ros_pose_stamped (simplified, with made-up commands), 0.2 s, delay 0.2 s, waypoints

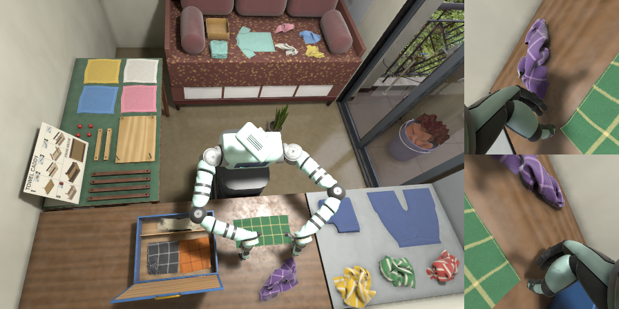R 563 -85 62, -32 -26 -91, 94 7 -35, 27, tips 13 19 104, 18 60 105, 4 59 105. L 567 221 62, -36 14 -92, -92 7 38, 27, tips 13 -20 104, 18 -59 105, 3 -59 105. Base. Camera 714 -291 1580, -44 13 -89, 10 99 9
right_pose: {position: {x: 0.5627, y: -0.0846, z: 0.0618}, orientation: {x: -0.651, y: -0.729, z: 0.208, w: 0.034}}
right_gripper: {position: 0.0274}
right_thumb: {thumb_x: 0.0125, thumb_y: 0.0193, thumb_z: 0.1042}
right_index: {index_x: 0.0177, index_y: 0.0595, index_z: 0.1054}
right_middle: {middle_x: 0.0035, middle_y: 0.0590, middle_z: 0.1052}
left_pose: {position: {x: 0.5674, y: 0.2209, z: 0.0618}, orientation: {x: 0.657, y: -0.727, z: -0.178, w: 0.090}}
left_gripper: {position: 0.0271}
left_thumb: {thumb_x: 0.0126, thumb_y: -0.0195, thumb_z: 0.1044}
left_index: {index_x: 0.0180, index_y: -0.0592, index_z: 0.1051}
left_middle: {middle_x: 0.0032, middle_y: -0.0593, middle_z: 0.1049}
base: {forward: 0.0000, left: 0.0000, turn_left: 0.000}

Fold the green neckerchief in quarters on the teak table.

right_pose: {position: {x: 0.5636, y: -0.0852, z: 0.0637}, orientation: {x: -0.649, y: -0.729, z: 0.212, w: 0.039}}
right_gripper: {position: 0.0275}
right_thumb: {thumb_x: 0.0125, thumb_y: 0.0194, thumb_z: 0.1042}
right_index: {index_x: 0.0177, index_y: 0.0602, index_z: 0.1053}
right_middle: {middle_x: 0.0035, middle_y: 0.0596, middle_z: 0.1054}
left_pose: {position: {x: 0.5677, y: 0.2219, z: 0.0638}, orientation: {x: 0.657, y: -0.727, z: -0.177, w: 0.088}}
left_gripper: {position: 0.0276}
left_thumb: {thumb_x: 0.0126, thumb_y: -0.0197, thumb_z: 0.1044}
left_index: {index_x: 0.0180, index_y: -0.0594, index_z: 0.1050}
left_middle: {middle_x: 0.0033, middle_y: -0.0586, middle_z: 0.1051}
base: {forward: 0.0000, left: 0.0004, turn_left: 0.000}
